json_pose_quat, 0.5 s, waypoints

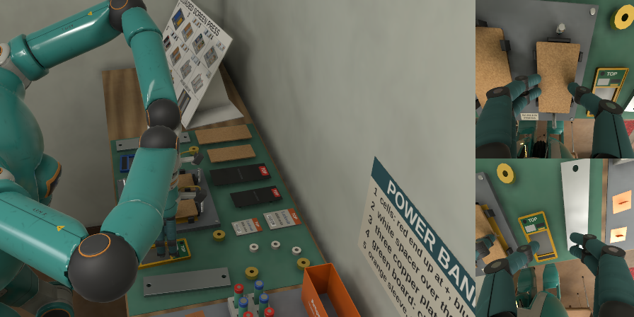R 397 -209 904, 0 0 -100, -15 -99 0, 46, tips 0 -32 146, 12 31 147, -12 31 147. L 419 -55 869, -2 -3 -100, 0 -100 3, 40, tips 0 29 146, 12 -29 147, -12 -29 147. Base. Camera 331 -1036 1690, 20 79 -58, 97 -24 1
{"right": {"position": [0.397, -0.209, 0.904], "rotation": [0.000, 0.997, -0.077, 0.002], "gripper": 0.046, "thumb": [0.000, -0.032, 0.146], "index": [0.012, 0.031, 0.147], "middle": [-0.012, 0.031, 0.147]}, "left": {"position": [0.419, -0.055, 0.869], "rotation": [0.016, 1.000, 0.001, -0.008], "gripper": 0.040, "thumb": [0.000, 0.029, 0.146], "index": [0.012, -0.029, 0.147], "middle": [-0.012, -0.029, 0.147]}, "base": [0.000, 0.000, 0.000]}

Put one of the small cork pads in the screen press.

{"right": {"gripper": 0.047, "thumb": [0.000, -0.033, 0.146]}, "left": {"position": [0.418, -0.057, 0.865], "rotation": [-0.005, 1.000, 0.001, 0.003], "gripper": 0.025, "thumb": [0.000, 0.022, 0.144], "index": [0.012, -0.024, 0.146], "middle": [-0.012, -0.024, 0.146]}}
